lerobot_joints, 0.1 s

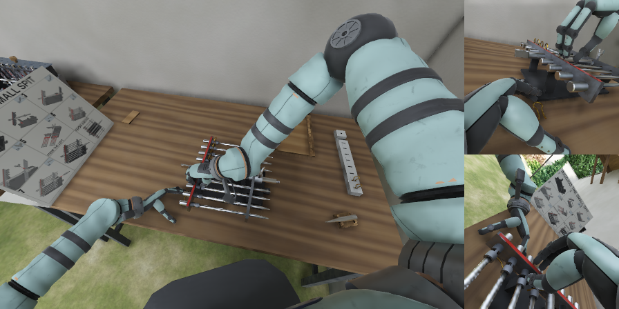R joints 108 35 -130 116 -6 -35 134, 418 -2 105, 17 13 -98, 47 86 20, 16, tips 13 25 104, 18 54 105, 4 53 106. L joints 22 39 -42 88 121 -47 2, 396 71 20, -41 -75 -51, -87 48 -1, 81, tips 13 10 103, 18 -89 104, 3 -89 106. Torso joints 290. Base. Camera 110 -19 613, 60 -18 -78, -25 -97 2
{"right_j1.pos": 107.5, "right_j2.pos": 35.1, "right_j3.pos": -130.3, "right_j4.pos": 115.7, "right_j5.pos": -6.4, "right_j6.pos": -35.4, "right_j7.pos": 133.6, "right_grip.pos": 20, "right_thumb_x.pos": 13.1, "right_thumb_y.pos": 24.7, "right_thumb_z.pos": 104.1, "right_index_x.pos": 18.0, "right_index_y.pos": 53.7, "right_index_z.pos": 105.2, "right_middle_x.pos": 3.9, "right_middle_y.pos": 53.4, "right_middle_z.pos": 105.5, "left_j1.pos": 22.5, "left_j2.pos": 38.9, "left_j3.pos": -41.6, "left_j4.pos": 88.4, "left_j5.pos": 120.8, "left_j6.pos": -46.7, "left_j7.pos": 1.9, "left_grip.pos": 100, "left_thumb_x.pos": 12.6, "left_thumb_y.pos": 10.3, "left_thumb_z.pos": 103.0, "left_index_x.pos": 18.0, "left_index_y.pos": -89.2, "left_index_z.pos": 104.2, "left_middle_x.pos": 3.4, "left_middle_y.pos": -89.0, "left_middle_z.pos": 105.7, "t1.pos": 289.9, "forward.pos": 0.0, "left.pos": 0.0, "turn_left.pos": 0.0}

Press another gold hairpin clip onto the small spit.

{"right_j1.pos": 107.5, "right_j2.pos": 35.1, "right_j3.pos": -130.3, "right_j4.pos": 115.8, "right_j5.pos": -6.4, "right_j6.pos": -35.5, "right_j7.pos": 133.6, "right_grip.pos": 21, "right_thumb_x.pos": 13.0, "right_thumb_y.pos": 24.5, "right_thumb_z.pos": 104.1, "right_index_x.pos": 18.1, "right_index_y.pos": 53.7, "right_index_z.pos": 105.2, "right_middle_x.pos": 3.9, "right_middle_y.pos": 53.6, "right_middle_z.pos": 105.6, "left_j1.pos": 22.5, "left_j2.pos": 39.4, "left_j3.pos": -42.0, "left_j4.pos": 89.2, "left_j5.pos": 120.2, "left_j6.pos": -46.3, "left_j7.pos": 2.7, "left_grip.pos": 100, "left_thumb_x.pos": 12.7, "left_thumb_y.pos": 10.4, "left_thumb_z.pos": 103.0, "left_index_x.pos": 17.9, "left_index_y.pos": -89.2, "left_index_z.pos": 104.3, "left_middle_x.pos": 3.4, "left_middle_y.pos": -88.0, "left_middle_z.pos": 106.3, "t1.pos": 289.9, "forward.pos": 0.0, "left.pos": 0.1, "turn_left.pos": 0.0}
